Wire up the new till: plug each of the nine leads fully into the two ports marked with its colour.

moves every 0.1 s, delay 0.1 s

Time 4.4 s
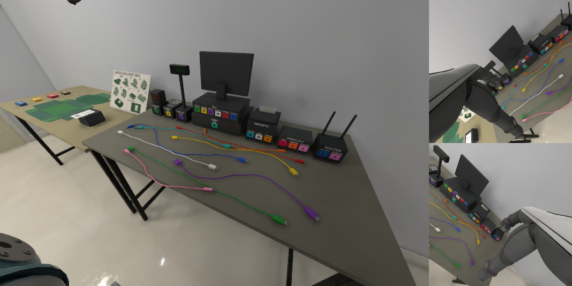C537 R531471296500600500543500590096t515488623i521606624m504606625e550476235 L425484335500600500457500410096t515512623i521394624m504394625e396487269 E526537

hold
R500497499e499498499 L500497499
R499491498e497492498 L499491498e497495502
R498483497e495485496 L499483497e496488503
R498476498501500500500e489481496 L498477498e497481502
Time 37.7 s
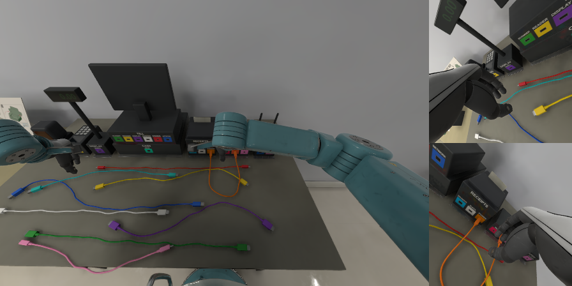C545 R508597332503600500507500600025t516527624i521566626m504567626e576563299 L384597319487599492551500414024t515473624i521434625m504433625e366549237 E500546

B495546499
B495554499
B494559498
B494560498
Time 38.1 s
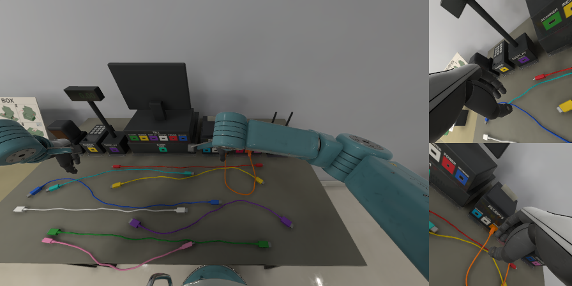C545 R508597332504600500506500600025t516527624i521566626m504567626e577563299 L385597319487599492551500414024t515473624i521434625m504433625e366549237 E500546

B494558498
B495552499
B496543499
B497532499
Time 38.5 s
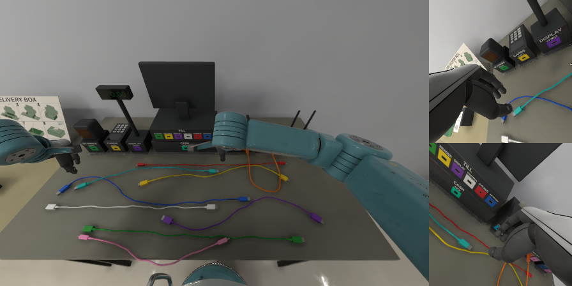C545 R509597332504600500506500600025t516527624i521566626m504567626e577563299 L385598319488599492551500414024t515473624i521434625m504433625e367549237 E500546

B498518499
hold
hold
hold
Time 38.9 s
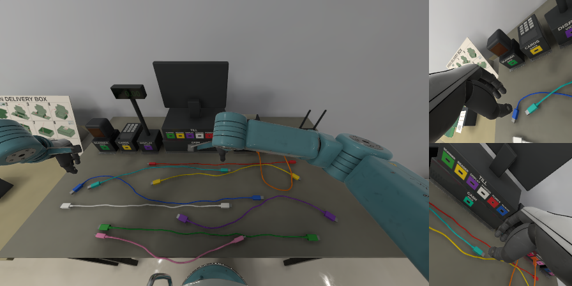C545 R509597332504600500507500600025t516527624i521566626m504567626e578563299 L385598319488599492551500414024t515473624i521434625m504433625e367549237 E500546

hold
hold
hold
hold
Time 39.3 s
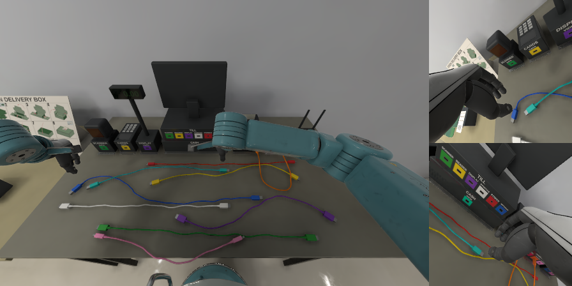C545 R509597332504600500506500600025t516527624i521566626m504567626e577563299 L385598319487599492551500414024t515473624i521434625m504433625e367549237 E500546

R501514502i500498500m500499500 L501515500
R501530505t500505499i500495499m501497499 L501531499
R502542507t499502500i500498500 L502544499
R502545507500499500500t500504499i500497499 L502548499500501500500
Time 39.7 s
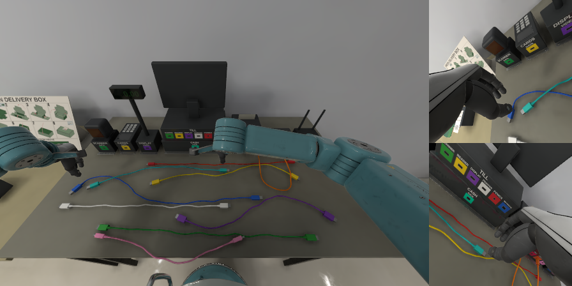C545 R509603333504600500506500600022t516528624i521564625m504566625e578566298 L385604319487599492551500414024t515473624i521434625m504433625e367552237 E500546

R501541504t501509498i500494498m500497499e502515493 L501543499
R501533502t500499500i500501500m500500501 L500534499
R501523501 L501524500
R501515501t499495502 L501516500
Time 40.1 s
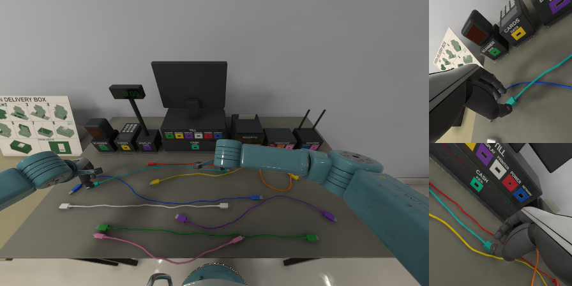C545 R509620335504600499506500600012t516534623i521560624m504563625e578572295 L385621318487599492550500414024t515473624i521434625m504433625e369562236 E500546

R500507503 L500508500
R500503505
R500501507
R500501507 Li500499501
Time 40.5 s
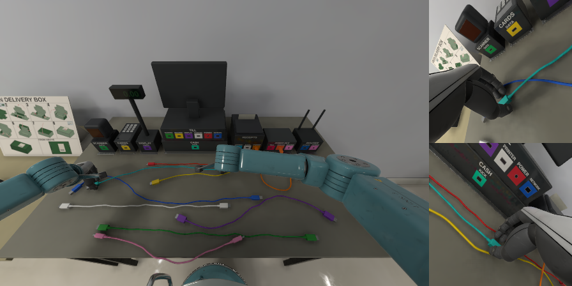C545 R509624336504600500506500600020t515529625i521564625m504564626e578574294 L385625319487599493550501414024t515473624i521434625m504433625e370565236 E500546

R500502504
R499504502 Li500498501
hold
R500503500
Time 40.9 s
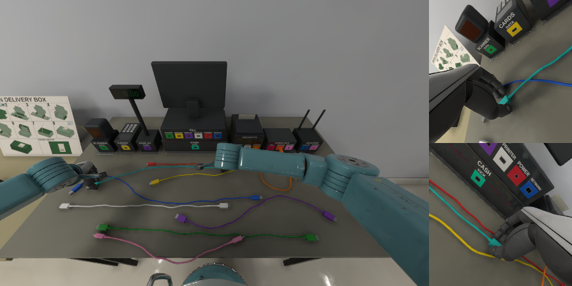C545 R509625338504600500506500600020t515529625i521563625m504564626e577574294 L385625319487599493550501414024t515473624i521435625m504433625e370565236 E500546

Ri501502501 L500503499
Li500497501
Rt500505500i501499501m500496500 Lt500497500i500502500m500503500
R499502499t500507499i500496500m500494499 Lt500495500i500505500m500505500
Ri500495500m500494499 L499502499t500495500m500505500
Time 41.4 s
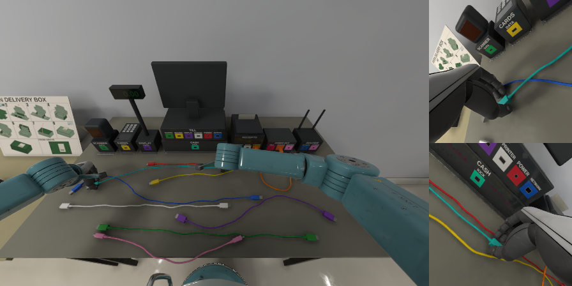C545 R510625338504600500506499600018t515530625i521563625m505564626e578574294 L386625319487599493550501414023t515472624i521434626m504434625e370565236 E500546

Rt500506500i500494500m500494500 Lt500495500i500506500m500505500
Rt501504499i500497499m500499499 Lt500495500i500506500m500505500
Rt501513496i500492497m500496498 Lt500495500i500507500m500505500
Rt502520493i499487495m500493497 Lt500501500i500508499m501500500
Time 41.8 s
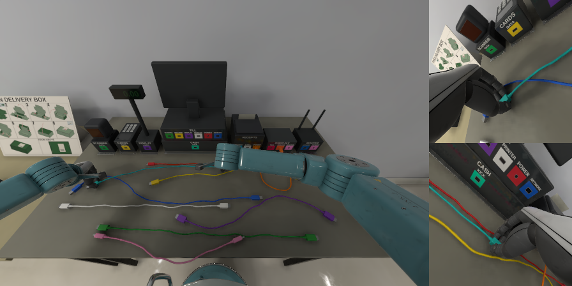C545 R509625338504600500506500600011t515534625i521560626m504559626e578574294 L385625319487599493550501414013t515467625i521439626m504440626e370564236 E500546

Rt502521492i499486495m500492497 Lt500495498i500506498m500502499
R500501500 L501502499t501486495i499509496m500504497
R500497500 L501498499t502478492i499511495m500507497
R500492500 L502491499t502479492i499513495
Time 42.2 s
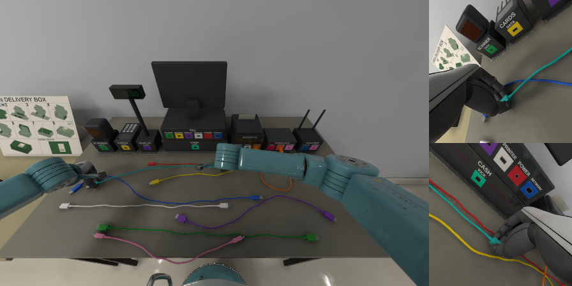C545 R509625338504600500506500600009t515535624i521559625m504559625e578574294 L385625318487599493550501414010t515466624i521441626m504441625e370564236 E500546

R500482500500499500500 L503478500500503500500
R499473498500497500500e503486506 L507469501500506500500t502480493
R498470495500492500500e506483506 L514470502500512500500
R497473493500488499500e509484504 L519474503500517500500
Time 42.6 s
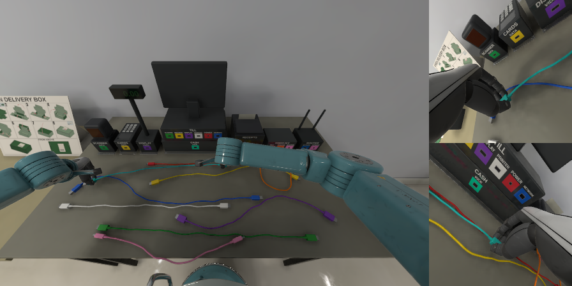C545 R509618337504600500504500600009t515535624i521559625m504559625e578571296 L387617318487599493547500412009t515465624i521441626m504441625e368559236 E500546

R496476492500485500500 L522478503500519500500
R496479492500485500500 L522481503500519500500
R496482491500485500500 L522483503500519500500
R496484492500485500500 L522484503500519500500
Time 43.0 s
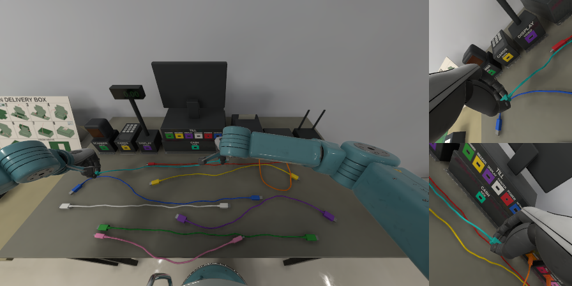C545 R508608334504600501484500599009t515535624i521559625m504559625e582565297 L396608320485599497522500402009t515465624i521441626m504441625e367553237 E500546

R497486493500485500500 L523485503499519500500
R499487494500485500500 L524486503500519499500
R500489495499485500500 L524489504500519499500
R502492497499485500500 L525490504500519500500
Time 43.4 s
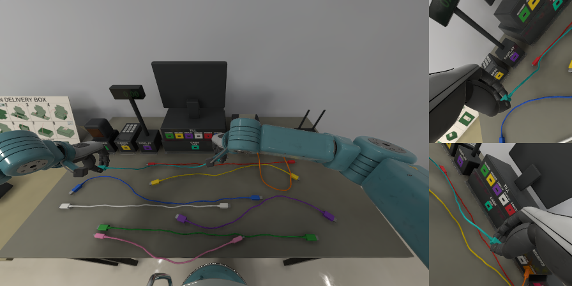C545 R507602331504600502462499593009t515535624i521559625m504559625e587562297 L406601321485599501494500400009t515465624i521441626m504441625e367552238 E500546

R503495498500485500500 L527493505500519500500
R505496500500485501500 L528495506500519500500
R507498501500485501500 L530498506500519500500
R508500502500485500500e515493495 L532500507500519500500
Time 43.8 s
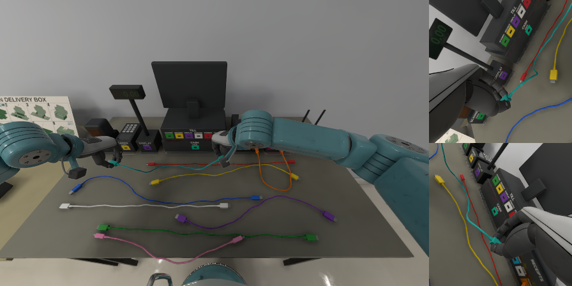C545 R508599330503600503442500582009t515535624i521559625m504559625e592560295 L417598323486599505466500406009t515465624i521441626m504441625e369559243 E500546

R509502503500485500500 L534504508500519499500
R510504504499485500500 L535506508500519499500
R511505505499485500500 L535508508500518500500
R512506506500485500500 L536508509500519500500
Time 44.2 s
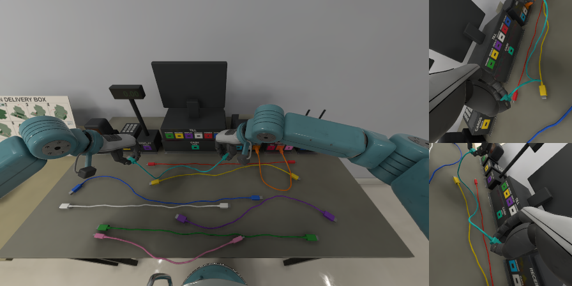C545 R512599331503600503426500567009t515535624i521559625m504559625e598557293 L431599327488599509441500419009t515465624i521441626m504441625e375569252 E500546

R514508507500485500500 L536508509500519500500
R514509507500485500500 L536508509500519500500
R513509507500485500500 L536508509500519500500
R513509508500485500500 L536508509500519499500
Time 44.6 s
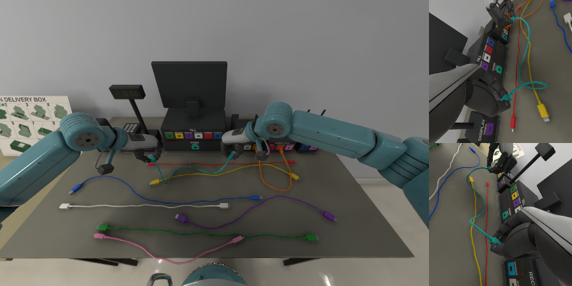C545 R517602334502600503413500549009t515535624i521559625m504559625e602557290 L447602330491599512421500439009t515465624i521441626m504441625e384576263 E500546

R513509508500485500500 L536508509500518499500
R513510509500484500500 L535509510501518500500
R513512510500484500500 L534511512501519500500
R512515511500485500500 L532514514500519500500
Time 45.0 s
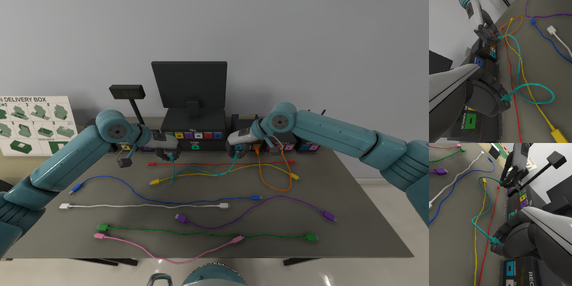C545 R522606338501600503404500528009t515535624i521559625m504559625e603558289 L462606335494599514407500463009t515465624i521441626m504441625e394580273 E500546

R511519514501485500500 L530518518500519500500
R510522518501485500500 L527522521500518500500
R507520520500489499500 L520521523500515499500
R504515521500493499500 L513517524501510499500
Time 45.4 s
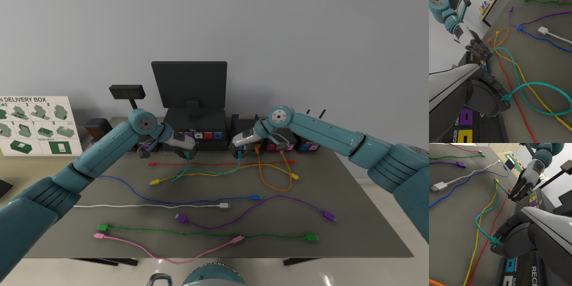C545 R527614344500600504400499506009t515535624i521559625m504559625e599562291 L475613342498599514401500490009t515465624i521441626m504441625e408581283 E500546

R502510517 L506512521501505500500
R501506513501499500500 L502507517
R500503507 L500503509
hold
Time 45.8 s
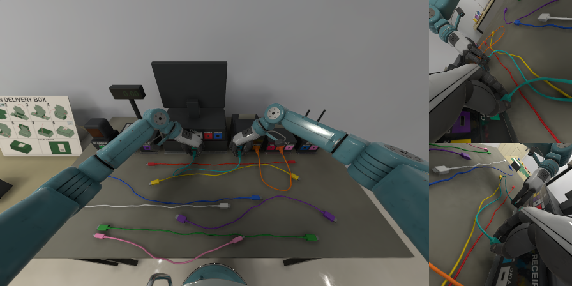C545 R528619351500600504400500500009t515535624i521559625m504559625e591564294 L479619351500599515400500500009t515465624i521441626m504441625e417580288 E500546

hold
hold
hold
hold
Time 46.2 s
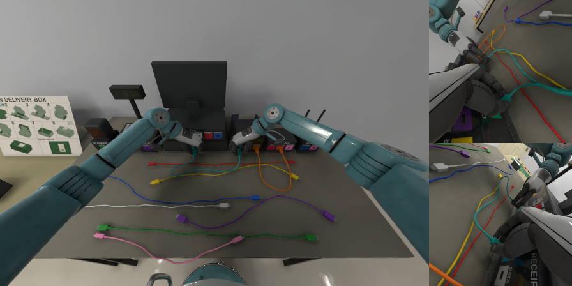C545 R528619352500600504400500500009t515535624i521559625m504559625e591564294 L479619352500599515400500500009t515465624i521441626m504441625e417579288 E500546

hold
hold
hold
hold
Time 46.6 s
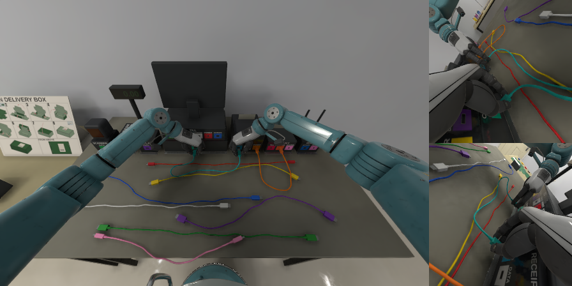C545 R528619352500600504400500500009t515535624i521559625m504559625e591564294 L479619352500599515400500499009t515465624i521441626m504441625e417579288 E500546

hold
hold
Lm501508497
hold
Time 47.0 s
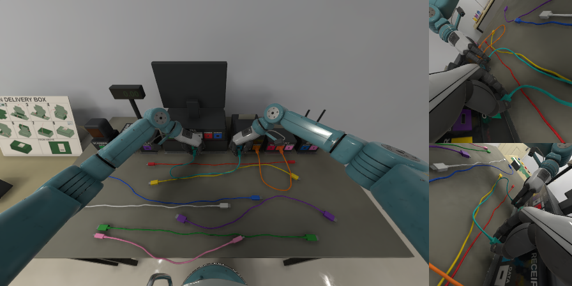C545 R528619352500600504400500500009t515535624i521559625m504559625e591564294 L479619352500599515400500499009t515465624i521441626m504441625e417579288 E500546

hold
hold
hold
R500499503500499499500 L500500502502500500500
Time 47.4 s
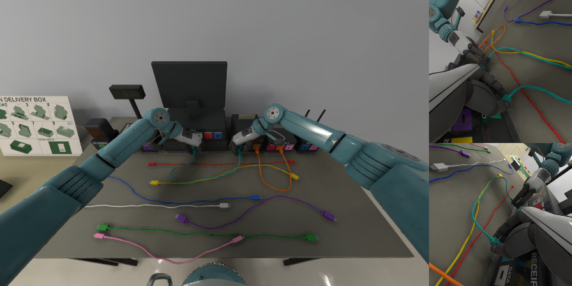C545 R528619352500600504400500500009t515535624i521559625m504559625e591564294 L479619352500599515400500499009t515465624i521441626m505441626e417579288 E500546

R500499505501498499500 L500500504504501500500
R500499505 L500500505
R501499504 L500500504502500499500
R500499504 L500499504
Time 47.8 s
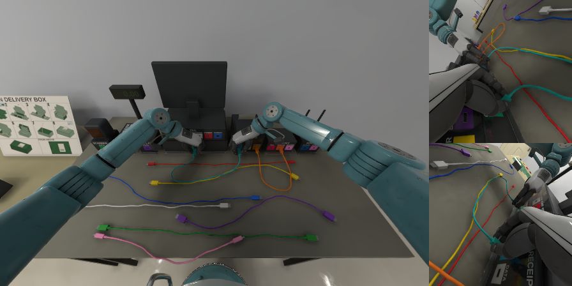C545 R529619353501600505400501498009t515535624i521559625m504559625e590564295 L479619353500598519400500500009t515465624i521441626m505441626e417579288 E500546

R499500504 L500500504500500500500
hold
hold
hold
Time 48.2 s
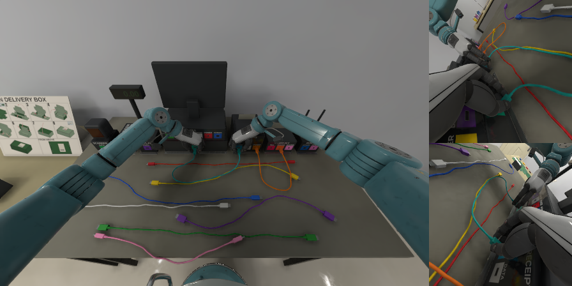C545 R528619354501600505400501498009t515535624i521559626m504559626e588564296 L479619354501598519400501500009t515465624i521441626m505441626e418579289 E500546

R502500505501496500500t502526489i499482492m500490495 L499501505501503499500t503474489i499518492m500510495
R503500509503493501500t502528488i499481492 L498501509502505499500t503473489i499519492
R502501511504494501500i498481492m501489495 L497501511503505499500t503472488
R502501511503496500500 L497501511503504500500
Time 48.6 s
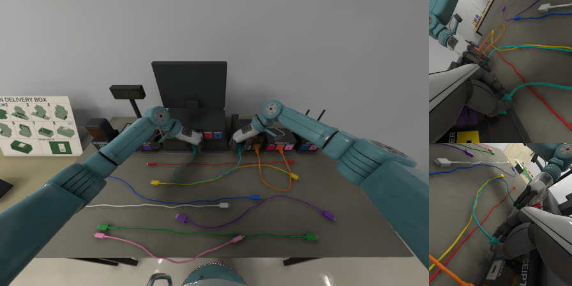C545 R529619356499600507400500492009t516535624i524558625m504559625e586564297 L479619356503598520400502505008t517465624i523442626m504442625e419579290 E500546

R503501511503498500500 L497500511503502500500
R503501512503500500500 L497501512503500500500
R504501512503501500500t502528488m499490495 L496502512503499500500
R504501513503501500500 L496502511
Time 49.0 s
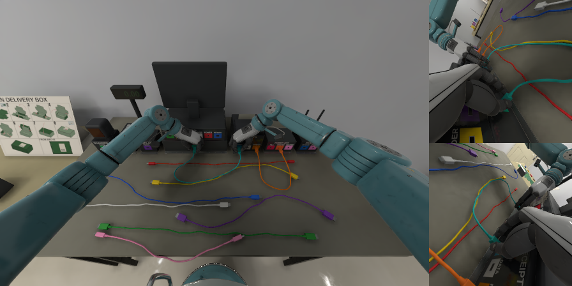C545 R529619358499600509401500488008t517536624i522559626m505559626e584564298 L478619358504597523400502508008t518464624i523441626m504441625e420578291 E500546

L496501510502499500500
hold
hold
Rt501528487i498478491m501489495
R503501511502502500500m501488495
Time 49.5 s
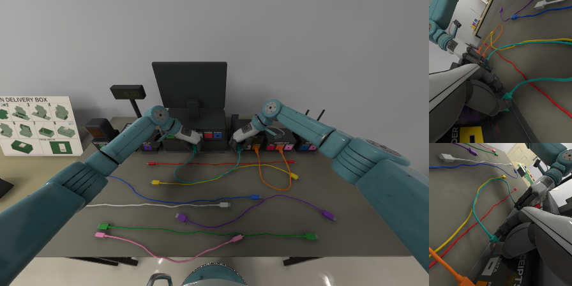C545 R529619359499599510401500488008t518537624i522561626m504559626e584564298 L478619359504597524400502509008t518464624i524440626m505441625e420578291 E500546

R503501512t501529486
R503501513
hold
hold
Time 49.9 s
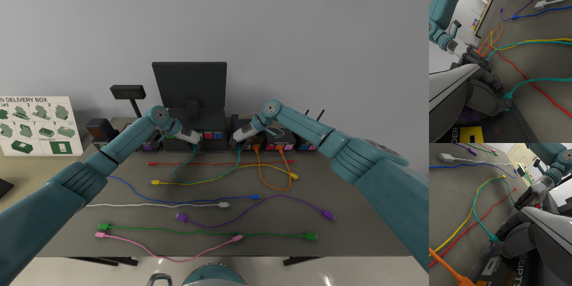C545 R529619359498599510401500488008t518538624i520561626m505560626e584564299 L478619359504597524400502509008t518464624i524440626m505441625e420578292 E500546

R502500507501501500500t500522491i500483494m500491496e503495501 L498501505501500500500t500480492i497515494m500508497
R501500502500500500500t500508498i500494499m500497499 L500500501500500500500t500493498i499505498m500503499
R500500501t500499500i500501500m500501500 L500500500t500501500i500499500m500499500
Rt500499500 Lt500501500i501499500m500499500
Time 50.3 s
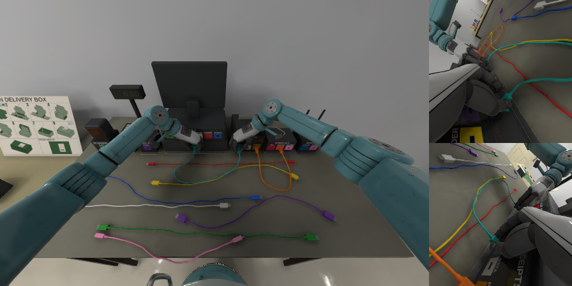C545 R529619357498600510401499487010t518536624i520561626m505560626e585563297 L478619357504597523400502509010t518465624i523440626m505440626e419578290 E500546

Rt500499499i499502499m500502499 Lt500501500i500498500m500498500
R501500501t500499500i499502500m500503500 Lt500502500i500498500m500498500
R501498500t499494500i500505500m500506500 L500493498t500505500i500494500m500494500
R500494498t498492500i501505500m500508500 L500486493500499500500t498507500i499494500m500492500
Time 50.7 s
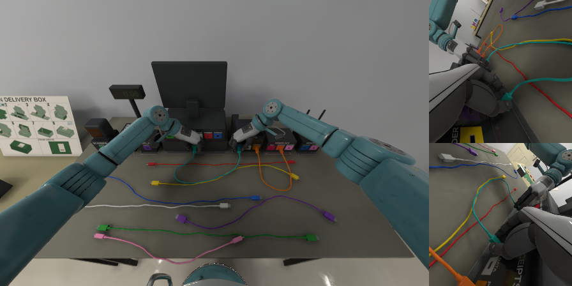C545 R529619357498599510401500488014t518534624i519564626m505562626e585563297 L478619357504597524400502509015t518467624i524437626m505438626e419578290 E500546

R499490495t498493500i501503499m499508499 L500481486499495500500i498496499m500495499
R500488493t498496500m499502499 L500480481498490499500t498503500
R500487490500501500500i501500500m499499500 L500481478498485499500m499501500
R500486488500502500500 L500484477498483499500t499501500i499500500
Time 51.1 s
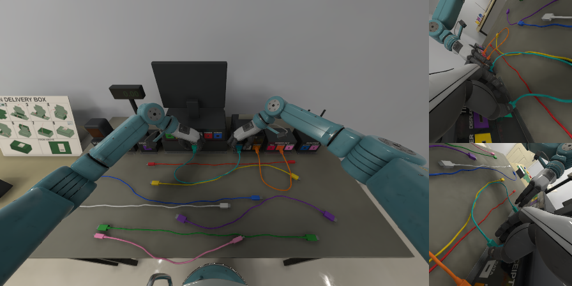C545 R529615355498599510401500488027t516527624i520568625m504570625e588561296 L478611351502597523400503498026t516473624i522432625m505432625e414579287 E500546

R500487485500503500500 L499487480498482498500
R500488484499503500500t499500500i500499500m500499500 L497489484498481498500
R500489483499504500500 L495491487497481498500
R500489483500504500500 L493492490497481498500
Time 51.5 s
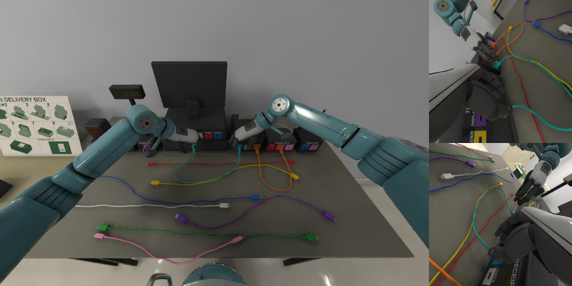C545 R529609349499599510400500492026t515526624i521567626m504568625e595560293 L477605343498598521404504471026t516474624i521432625m504433626e407581282 E500546

R500488484500505500500 L492494492497481498500
R500488486500506500500 L491494493497481499500
R500488488499507500500 L491495495498481499500
R500489491499507500500e510491495 L490496496498481499500
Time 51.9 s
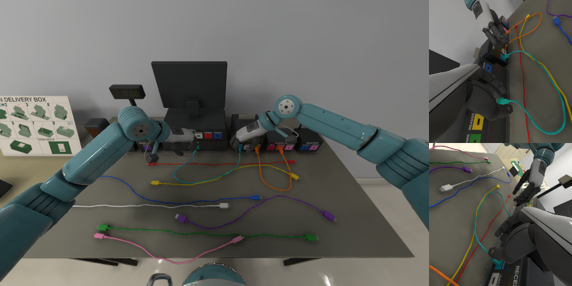C545 R529604342500599510400500501026t515526624i521567626m504568625e602558290 L473602339496599516416505445026t516474624i521432625m504433626e403582279 E500546

R500489493500507500500 L490496496497481498500
R499490495500507500500 L490496497498481498500
R500491496500507500500 L490497497498481499500
R500491497500507500500 L489497497497481499500
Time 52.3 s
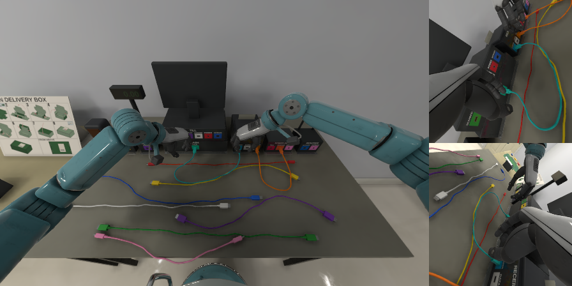C545 R529600340501599510401500511026t515526624i521567626m504568625e606555288 L469601338494599511435505424026t516474624i521432625m504433626e402584276 E500546

R500491498500507500500 L489496497498481498500
R500491498500507500500 L489496498498481499500
R500491498500507500500 L490496498498482499500
R500491499500507500500 L490496498498482499500
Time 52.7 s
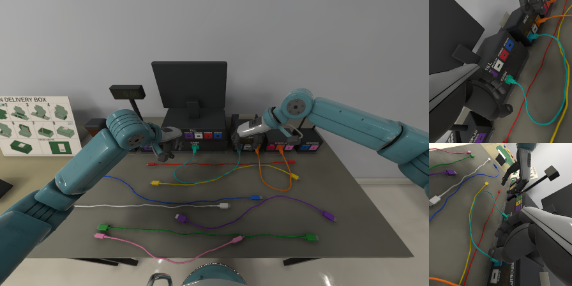C545 R529596339503599510402500522026t515526624i521567626m504568625e608553287 L464599336494600506459503409026t516474624i521432625m504433626e403585276 E500546

R500492499500507500500 L489497497498481499500
R500492498500506500500 L489497497497481499500
R500493499500505500500 L491497498498485499500
R500494499500504500500 L494498499499489499500
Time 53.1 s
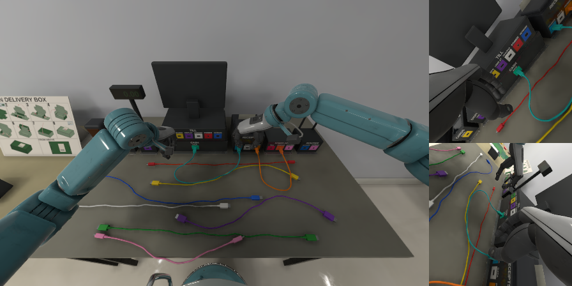C545 R529592338504599510405500531026t515526624i521567626m504568625e609551287 L460598335495600501485501401026t516474624i521432625m504433626e405586276 E500546

R500497500500503500500 L496499499499494499500
R500499500
L500500500
L500500501500500501500
